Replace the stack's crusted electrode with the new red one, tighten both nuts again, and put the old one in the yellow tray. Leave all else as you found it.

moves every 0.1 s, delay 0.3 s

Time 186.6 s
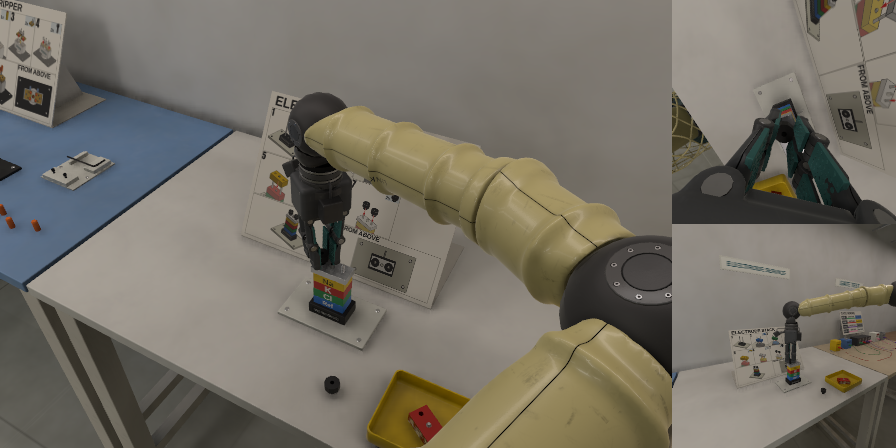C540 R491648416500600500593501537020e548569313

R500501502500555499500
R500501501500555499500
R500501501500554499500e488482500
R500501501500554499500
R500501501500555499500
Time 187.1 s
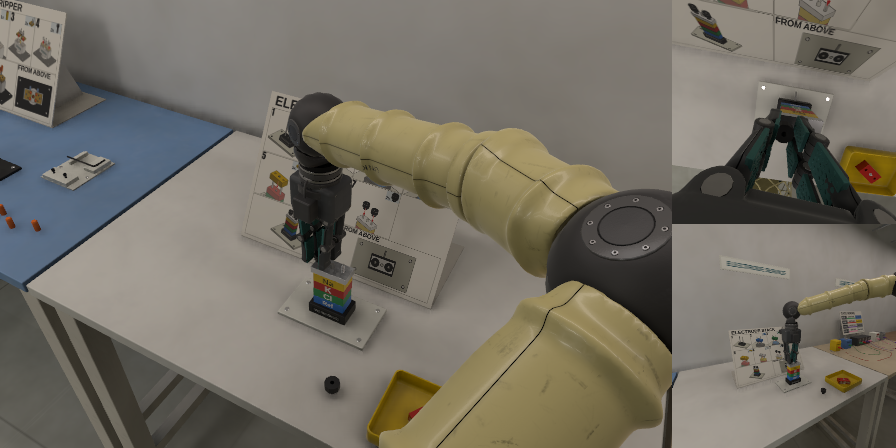C540 R491648416500600500574500433020e543559313

R500501501500556499500
R500501501500550499500
R500501501500529499500
hold
hold
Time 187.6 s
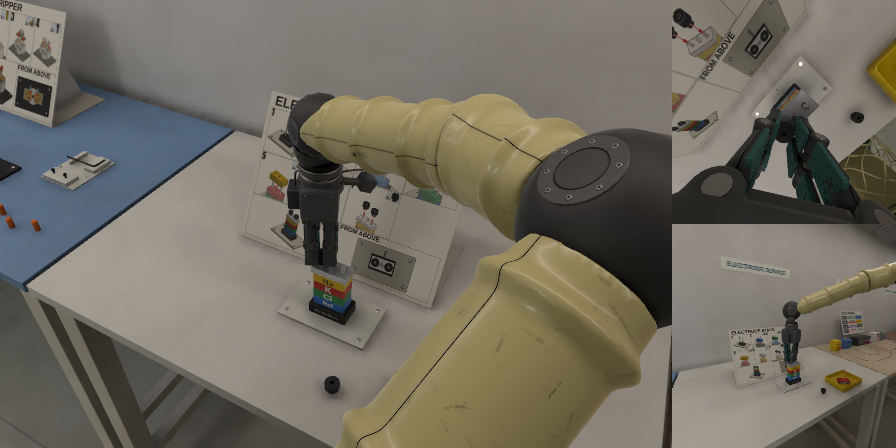C540 R491648416500600500483500401020e535549313

R500501501500500500515
R500501501500500500509
hold
hold
hold
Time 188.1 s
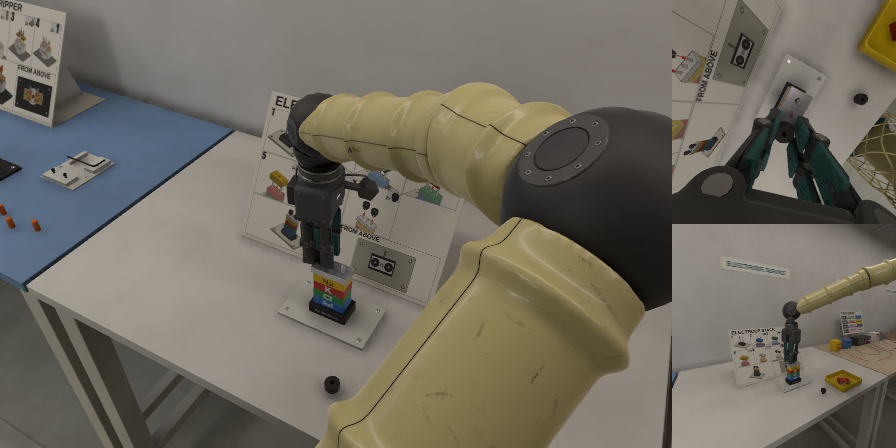C540 R491648417500600500467500405027e532546313

R500497500500483500500
R500495500500460500500
R500495500500449500500
R500497500500447500500
R499498500500446500500
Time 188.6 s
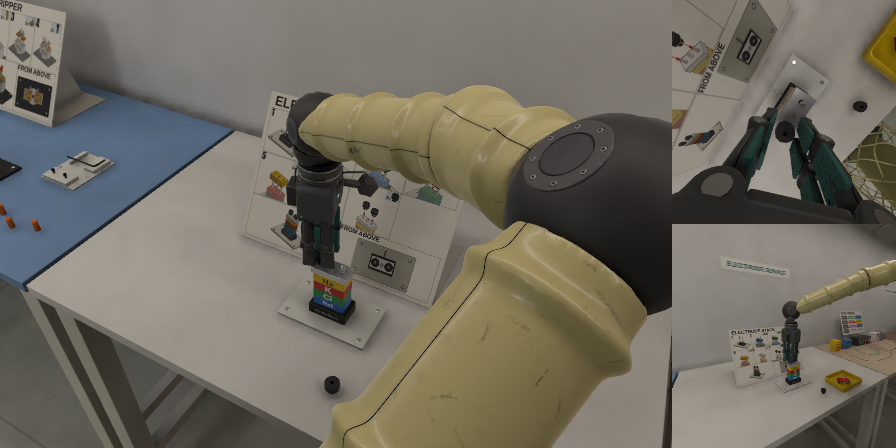C540 R491647417500600500485500401029e533547313

R499499500500446500500
R500500500500447500500
R500501500500447500500
R500501500500447500500
R500500500500447500500
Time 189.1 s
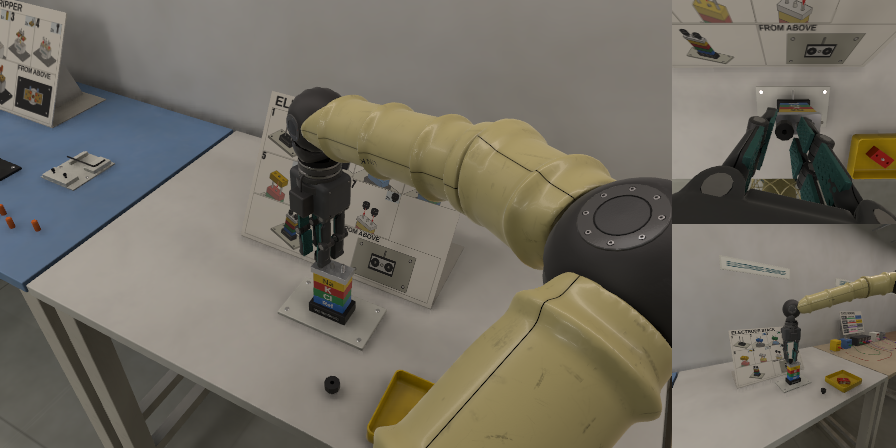C540 R491646417500600500576500435029e542557312

R500500500500447500500
R499500500500447500500e509520502
R499500500500447500500
R500501500500447500500
R500500500500447500500
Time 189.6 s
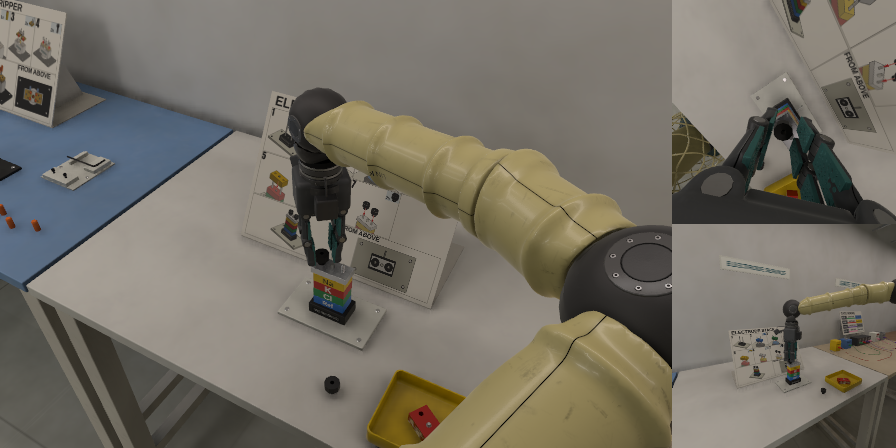C540 R491646417500600500596500529029e547567313

R499500500500447500500
R499500500500448500500
R500500500500449499500
R500500500500450499500
R499501500500450500500e504516503
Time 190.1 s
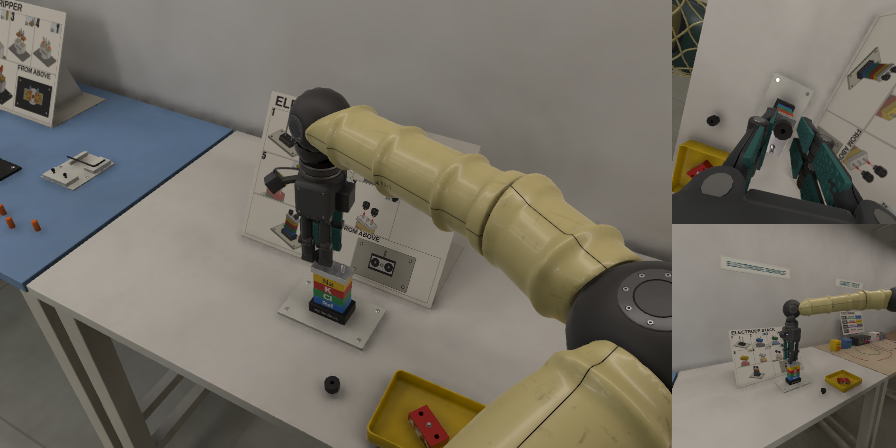C540 R491646417499600500528500596029e551575313

R500502500499449500500
R500504500499449500500
R500505500500449500500
R500504500500457500471
R500502500500477500500
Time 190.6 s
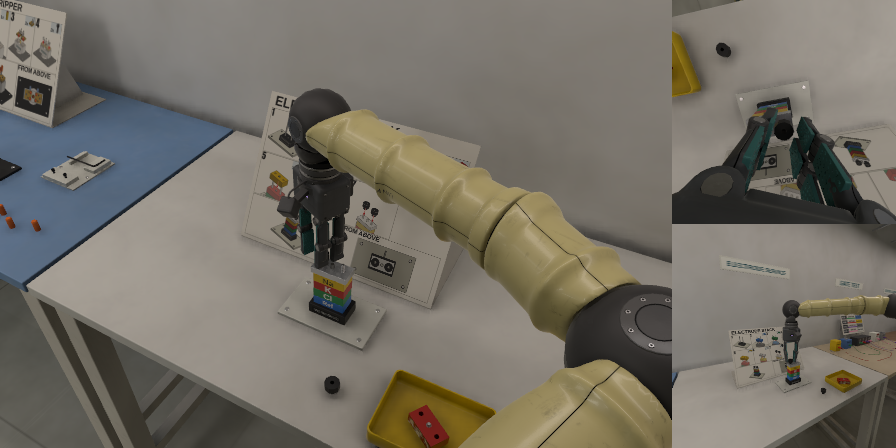C540 R491647417500600499438500578029e553583314

hold
hold
R500500501500508500500
R500500501500528500500
R500500501500545500500e498492499
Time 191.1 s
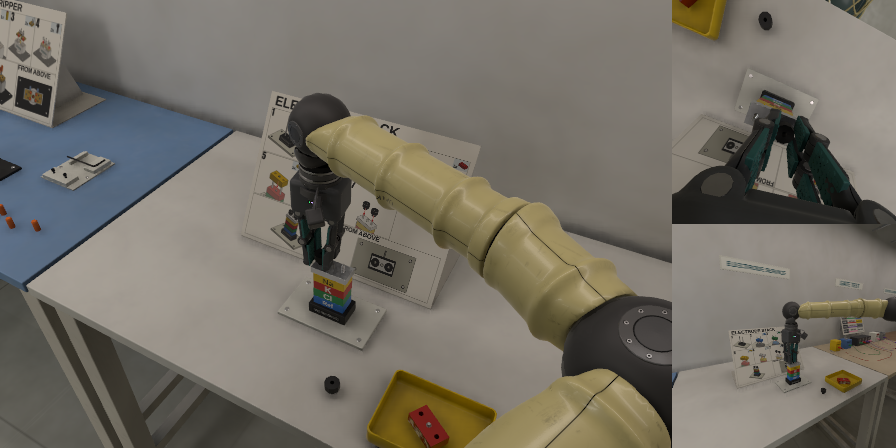C540 R491648417500600499408500539020e554586315

R500500501500551500500
R500500501500552499500
R500500501500552499500e497489499
R500500501500552500500
R500499501500552500500
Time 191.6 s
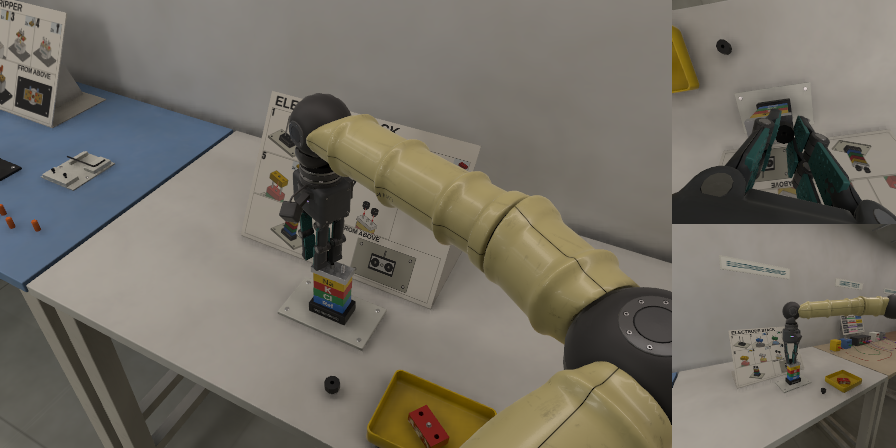C540 R491648416499600499450500587020e553583314

R500499501500552499500
R500499501500552499500
R500500501500552500500e495488500
R500500502500552500500
R500499502500553500500
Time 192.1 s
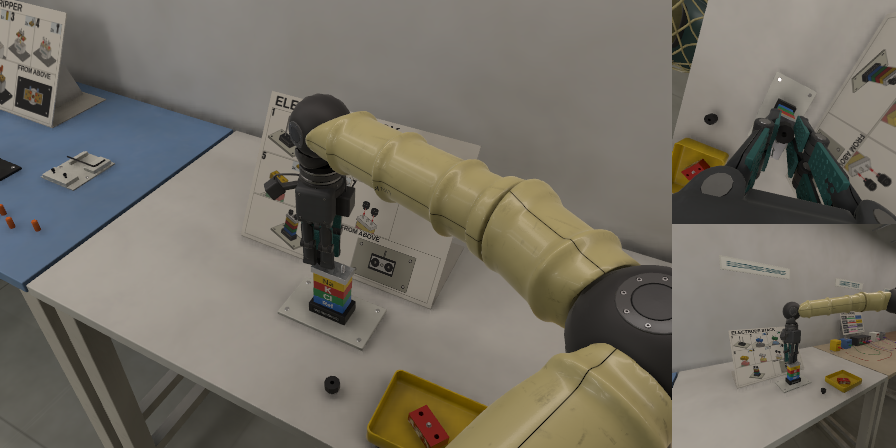C540 R491648416500600500542500591020e551577314

R500499502500554499500
R500499502500555499500e493485499
R500499502501555499500
R500499502501554499500
R500499502501554499500
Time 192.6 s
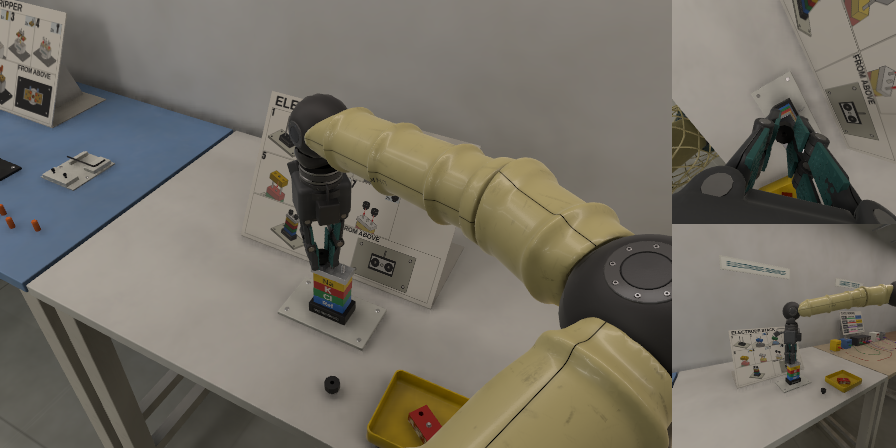C540 R491648416499600500597501526020e548569313

R500499502500555499500
R500499502500555499500
R500499501500555499500
R500499501500555499500
R500499501500555499500e484479502
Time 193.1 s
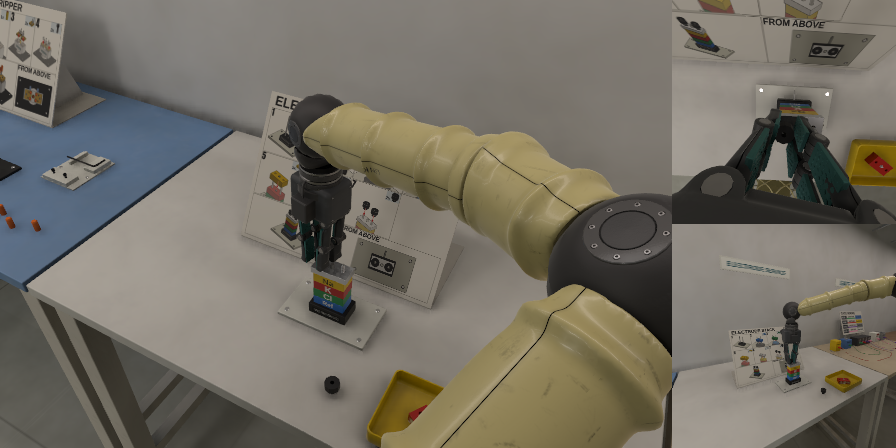C540 R491648416499600500573500432020e543560313

R500499501500554499500
R500499501500538499500
R500499501500516499500
hold
hold
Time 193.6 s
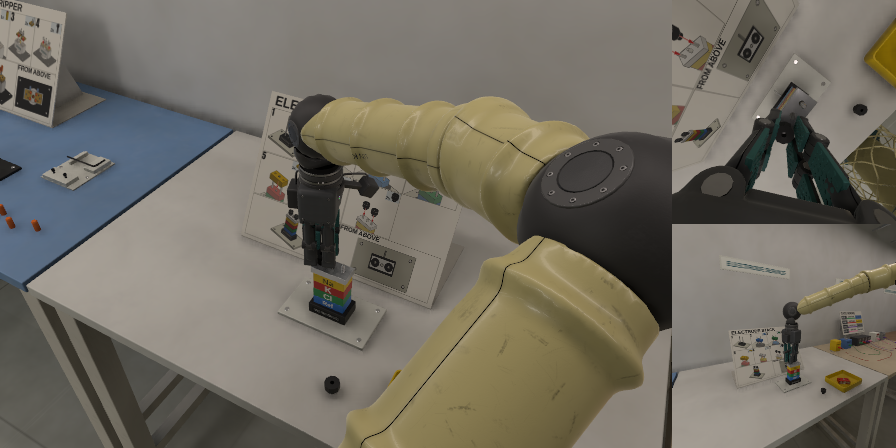C540 R491648416499600500474500403020e536549313

R500499501500501499515
R500500501500501499509
hold
hold
R499499500500492500500
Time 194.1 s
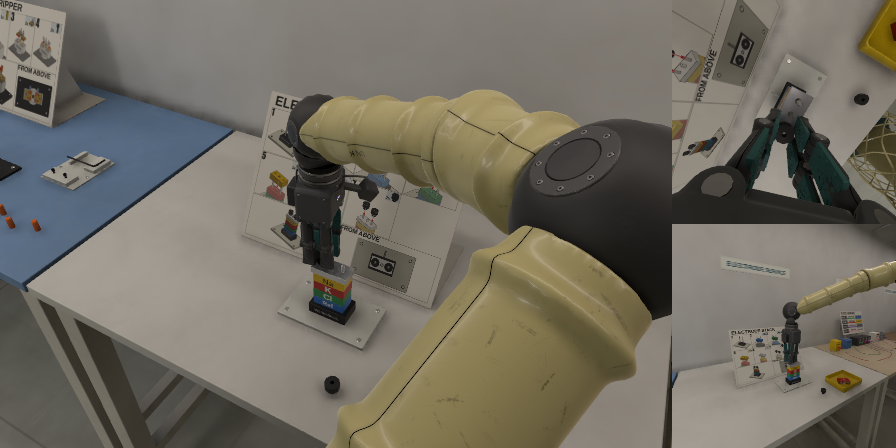C540 R491648417500600500467500405026e534547313

R499496500500471500500
R500495500500454500500
R501496500500448500500
R500497500500447500500
R499498500500446500500
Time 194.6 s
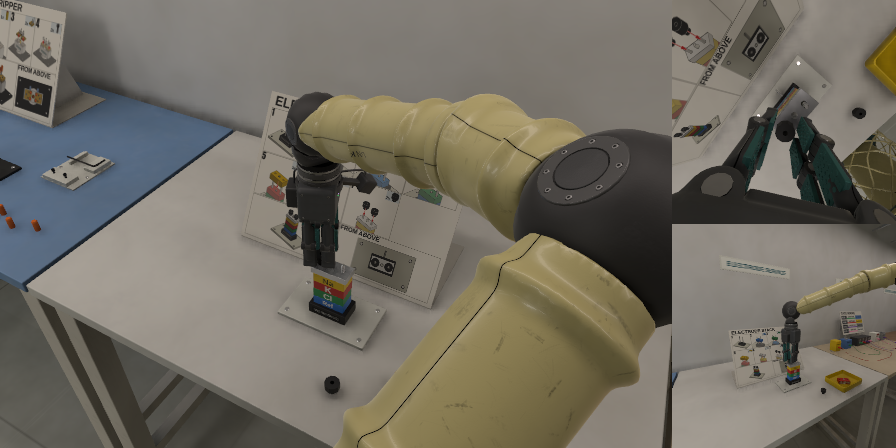C540 R490647417500600500496500400029e536549313

R499500500500446500500
R500501500500447500500
R500500500499447500500
R500500500500447500500e511521501
R500500500500447500500
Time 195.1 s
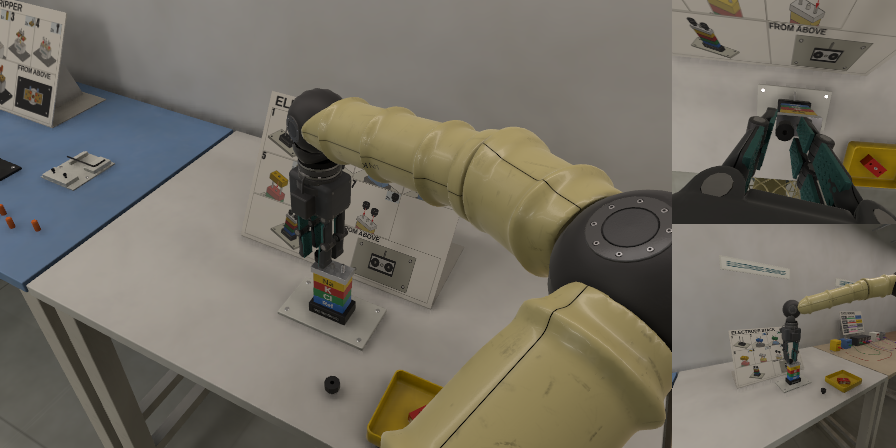C540 R491646417500600501576500435029e543559313

R500500500500447500500
R499500501500447500500
R499500500500447500500
R500500500500448500500
R500500500500449500500
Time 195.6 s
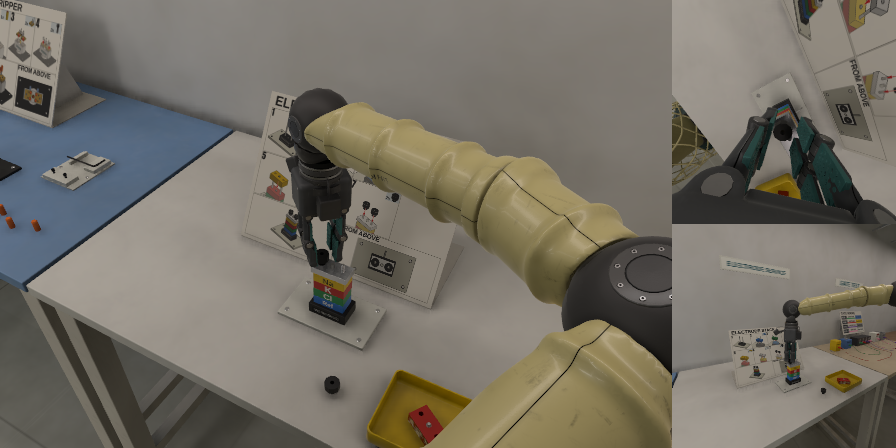C540 R491646417500600500592500538029e548569313

R500500500500449500500
R499500500500449500500e505515501
R499500500500450500500
R500501500500450500500
R500501500500449499500
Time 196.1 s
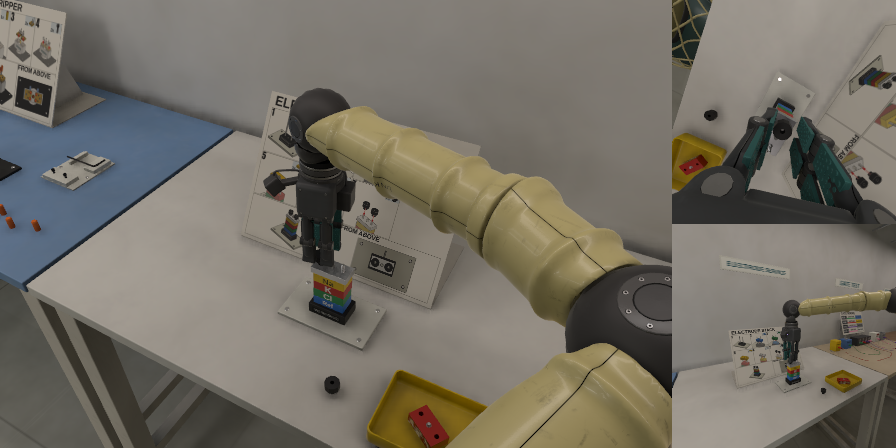C540 R491646417499600500520500598029e551577313

R499502500500449499500
R500504500500449500500e503515503
R500505500500450500471e504517502
R500504500500465500500e502510501
R500501500500485500500
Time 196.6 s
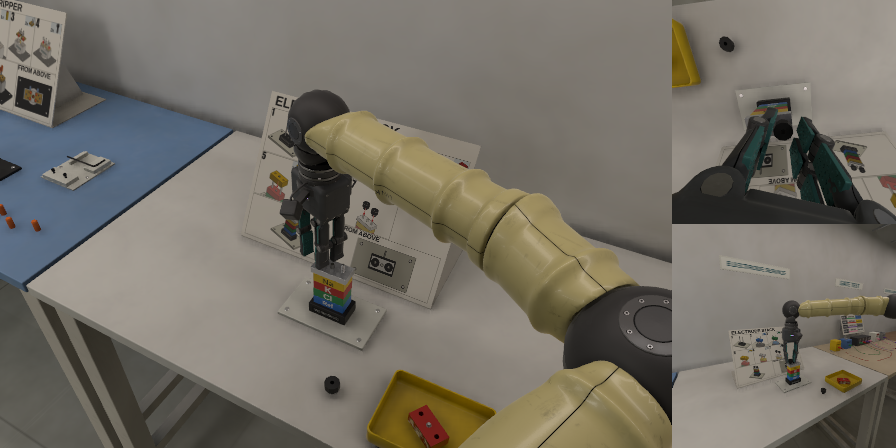C540 R491647417500600500439500579029e553583314

hold
hold
R500501501500516499500
R500501501500537499500
R500501501500548500500
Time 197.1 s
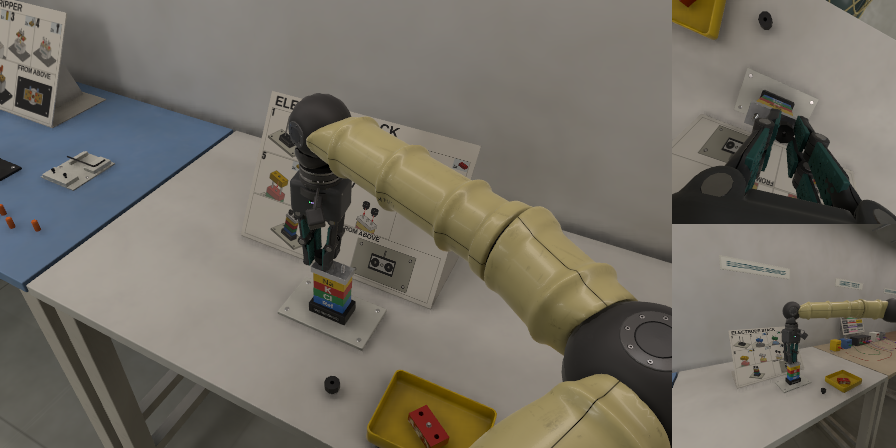C540 R491648416499600500408500539020e554588315

R500501501500551500500
R500501501500552500500e497490500
R500501501500553500500
R500501501500553500500
R500501501500552500500
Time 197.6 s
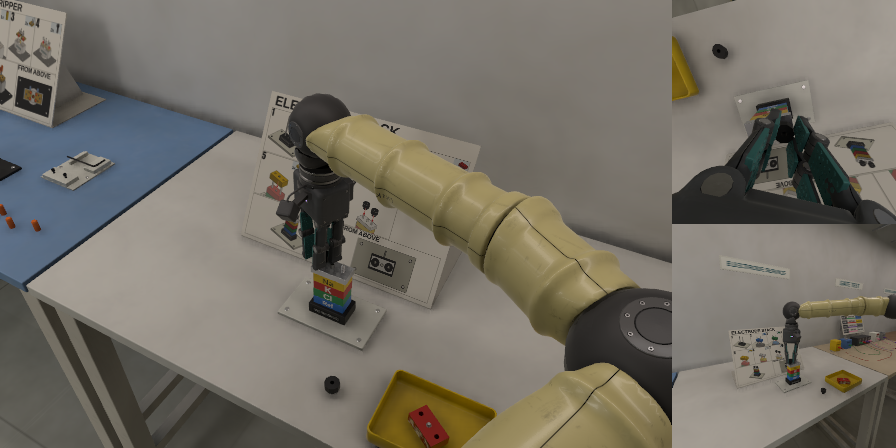C540 R491648416500600500448500585020e553583314

R500501501500552500500e496490500
R500501501500552500500
R500501501500553500500
R500501502500553500500
R500501502500554500500
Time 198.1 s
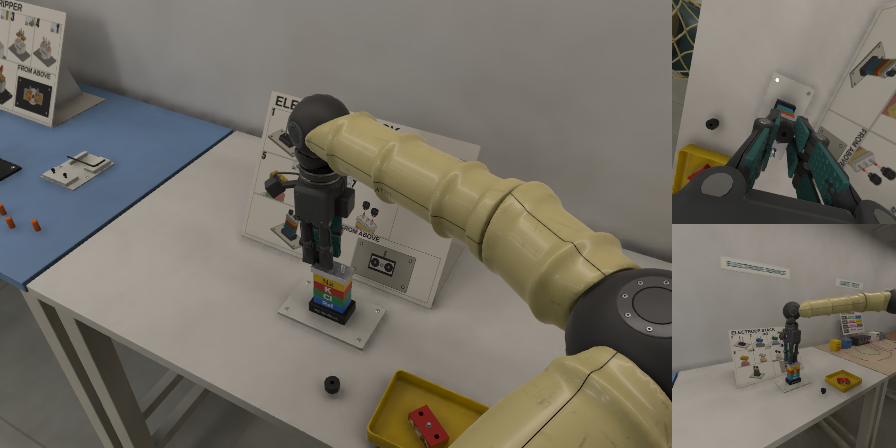C540 R491648416500600500549500587020e551578314

R500501502500555500500
R500501502500555500500e493485500
R500501501500555500500
R500501501500555500500
R500501501500554499500
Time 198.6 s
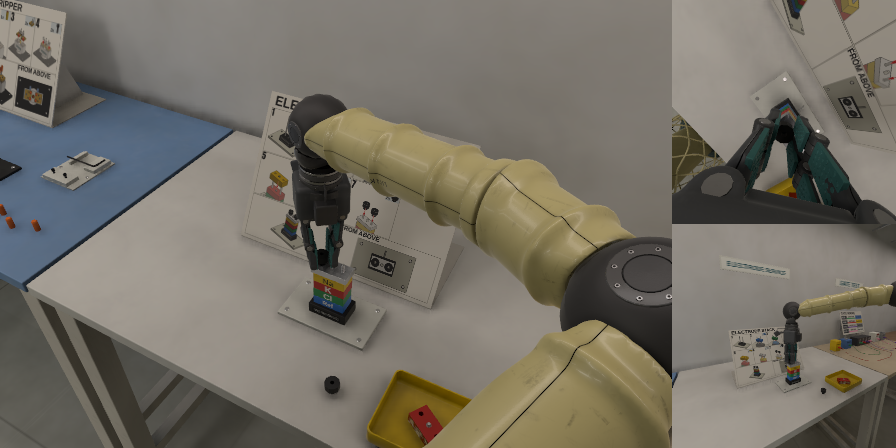C540 R491648416500600500600500507020e548570313

R500501502500554499500e489483501
R500501502500555500500
R500501501500555500500
R500501501500555499500
R500501501500555499500
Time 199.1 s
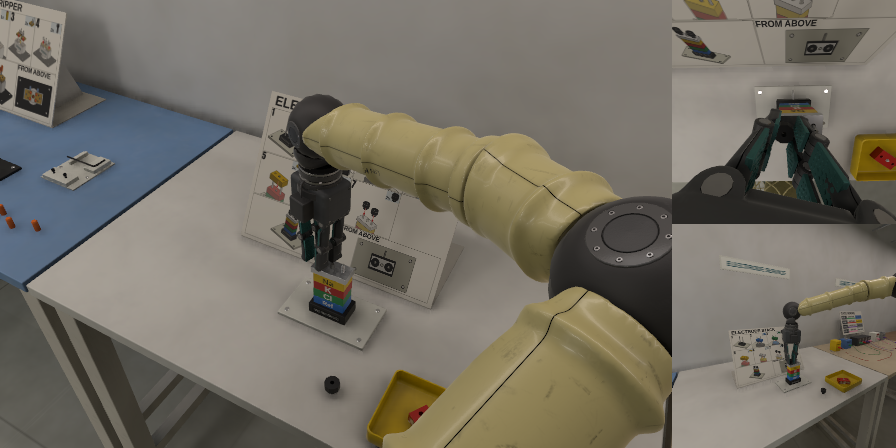C540 R491648416500600500560500420020e544561313

R500501501500550499500
R500501501500530499500
R500501501500511500500
hold
hold
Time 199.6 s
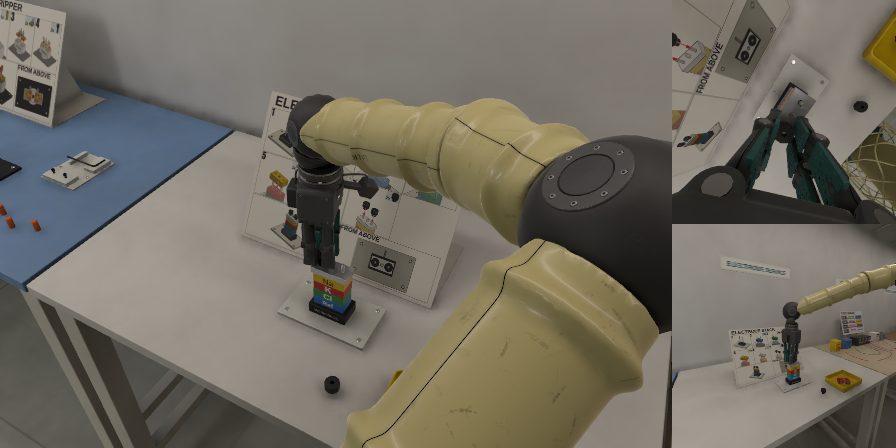C540 R491648416500600500472500404020e536550313

R500501501500501500515
R500501501500501500509
hold
hold
R499498500500495500500
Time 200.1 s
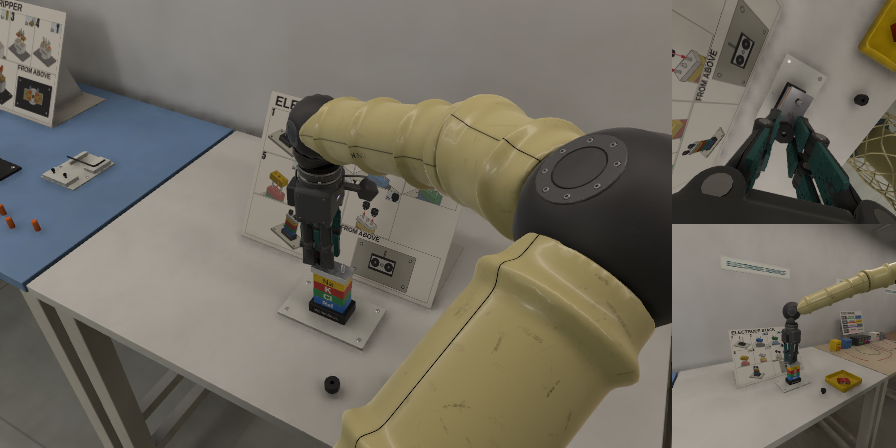C540 R491648416500600500468500405023e535549313

R499496500500476500500
R500494500500457500500
R501496500500448500500
R500498500500447500500
R500499500500447500500e514522501
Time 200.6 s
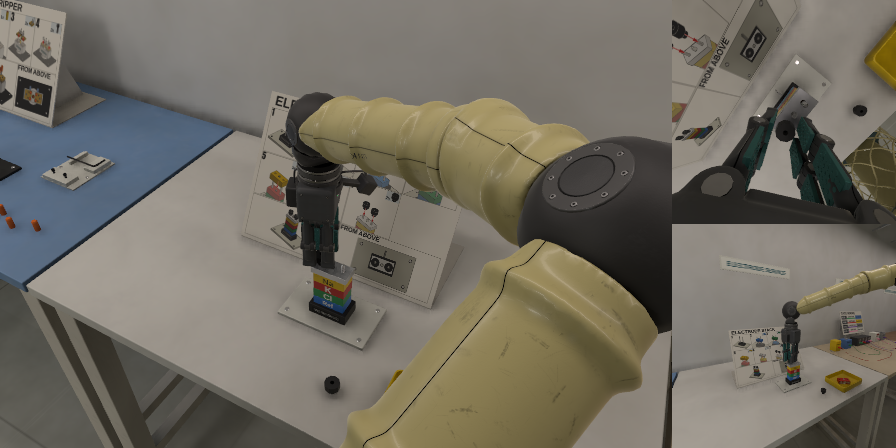C540 R490648417500600500492500400029e536550313

R500499500500447500500
R500501500500447500500
R500500500500447500500
R499500500500447500500
R499500500500446500500
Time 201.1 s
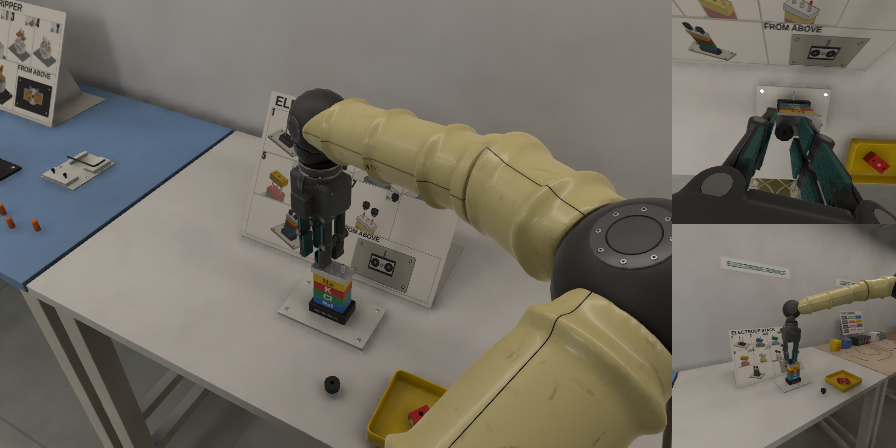C540 R491646417500600500573500432029e544561313

R500500500500446500500
R500500500500447500500e507518502
R500500500500448500500
R500501500500448500500
R499500500500449500500
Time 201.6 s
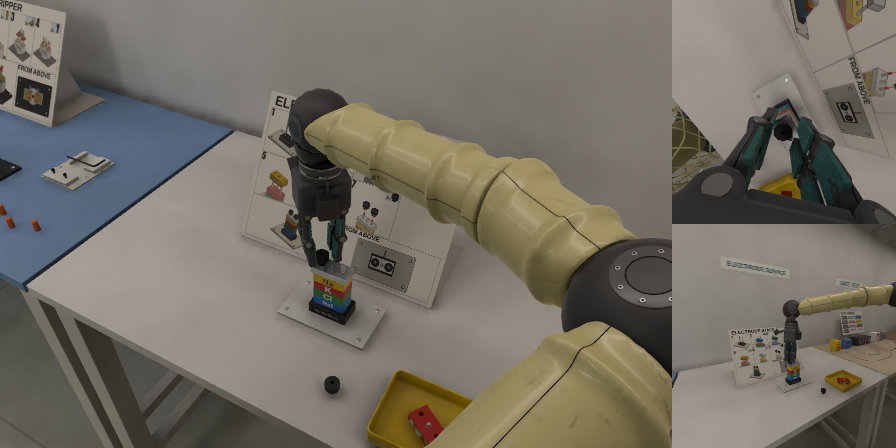C540 R491646417499600500597500525029e548570313

R499500500500449500500
R500500500500449499500
R499500500500449500500
R499501500500449500500e504515502
R500501500500450500500
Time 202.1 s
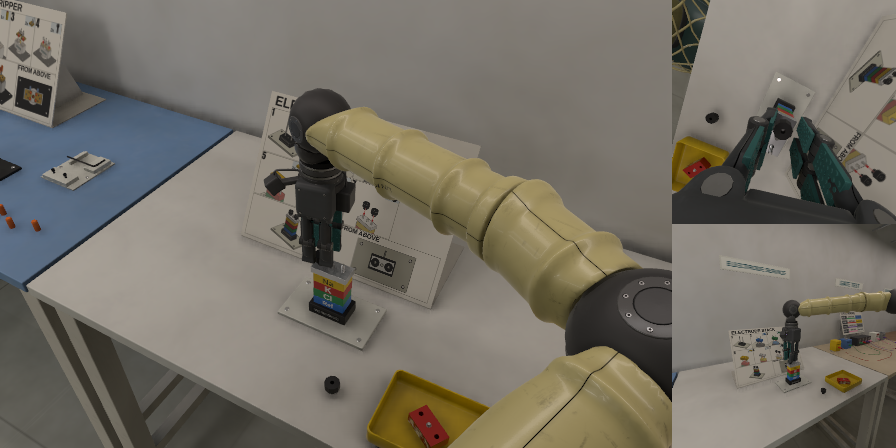C540 R491646417500600500524500597029e551578314

R500503500500450500500
R500503500500449500500
R500505500500449499500
R500504500500461500471
R500501500500481500500
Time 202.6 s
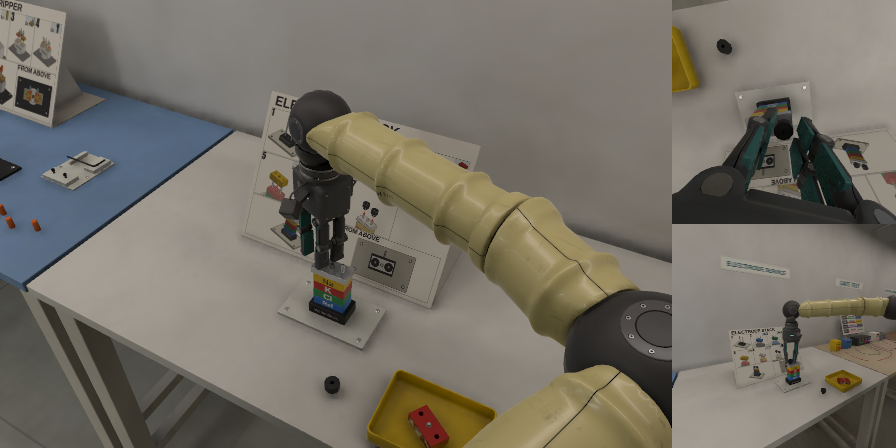C540 R491647417500600500435500576029e553584314

R499500500
R500500501
R500500501500512500500e500501501
R500500501500532500500
R500500501500547500500
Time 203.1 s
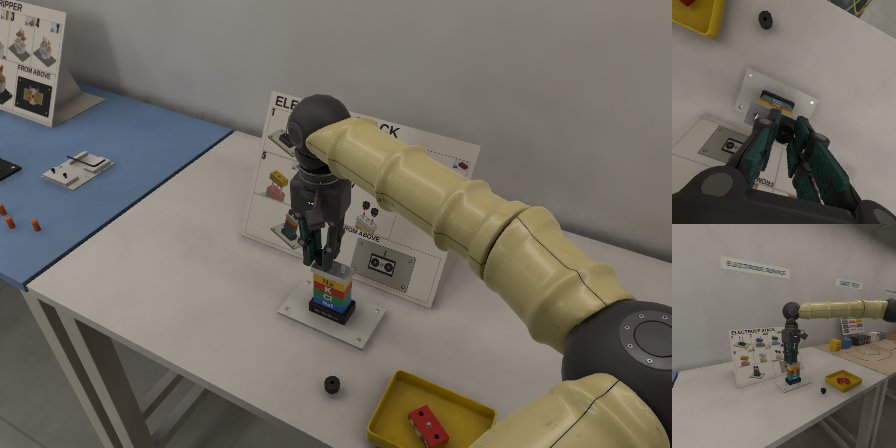C540 R491649416500600500408500539020e554588315

R500500501500552500500
R500500501500552500500
R500500501500552500500e497491500
R500500501500552500500
R500500501500552500500
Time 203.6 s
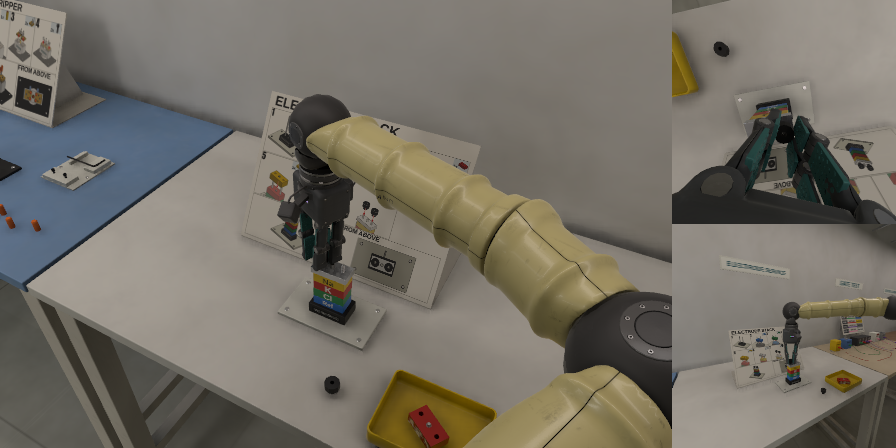C540 R491649416500600500453500589020e553585314

R500500501500552500500
R500500501500552500500
R499500501500552500500e495488500
R499500502500553500500
R499500502500554500500
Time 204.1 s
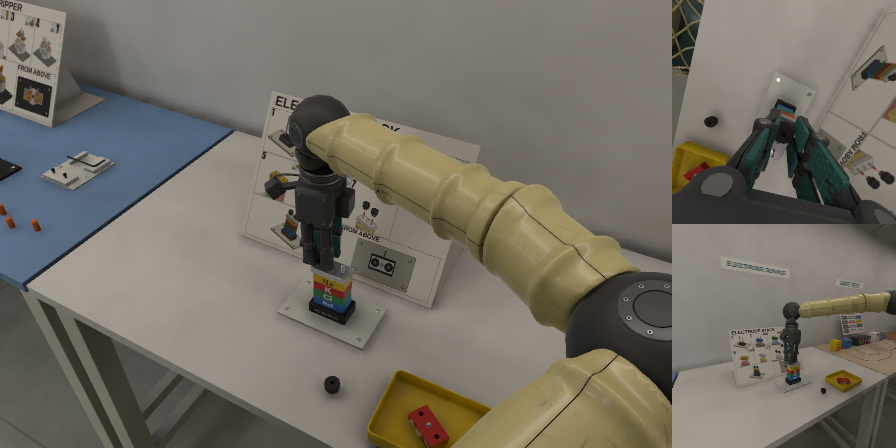C540 R491649416499600500537500593020e552579314

R500500502500555500500e494486500
R500500502500555500500
R500500502500554500500
R500500502500554499500
R500500502500555499500
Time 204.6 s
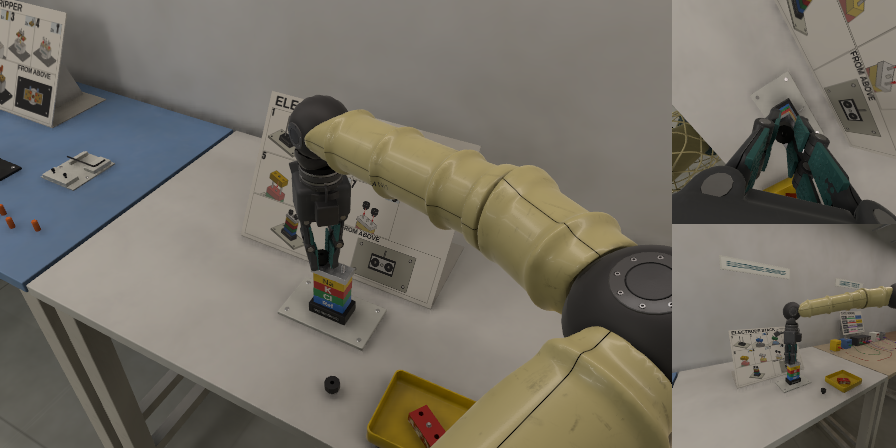C540 R491649416499600500599501511020e549571313

R500500502500555499500e491484500
R500500501500555499500
R500500501500555499500
R500500501500554499500
R500500501500554499500
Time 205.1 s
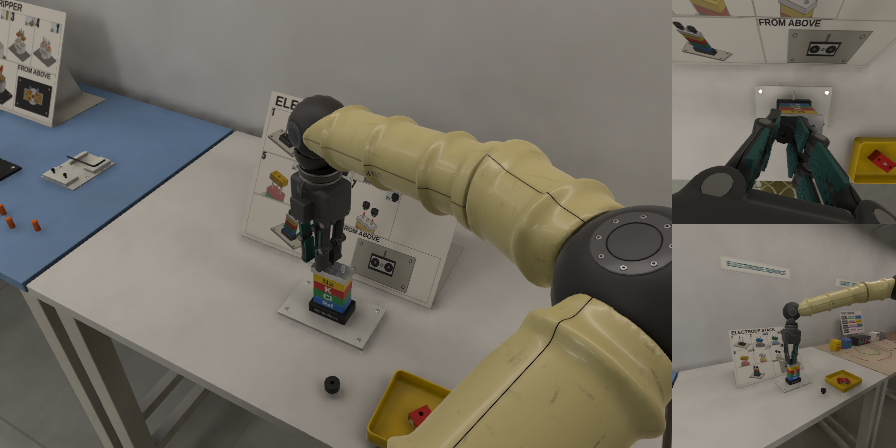C540 R491649416500600500570500429020e545563313

R500500501500552499500
R500500501500535499500
R500500501500514499500
hold
hold
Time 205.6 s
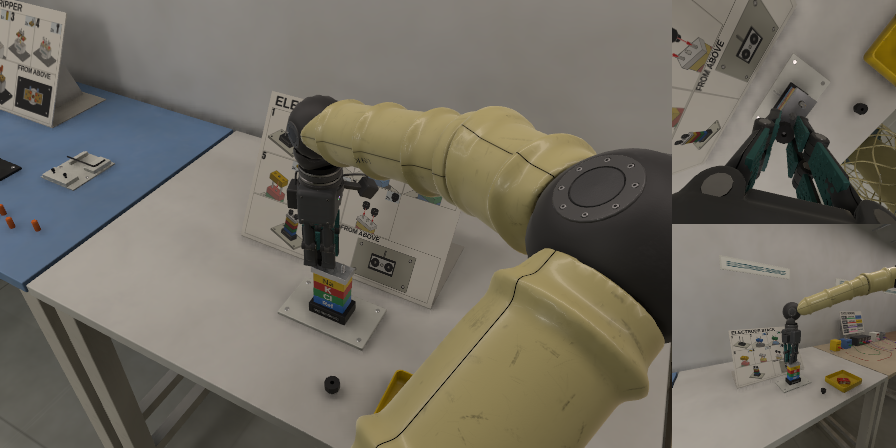C540 R491649416500600500479500402020e538552313

R500500501500501500514
R500500501500501500509
hold
hold
R500498500500491499500
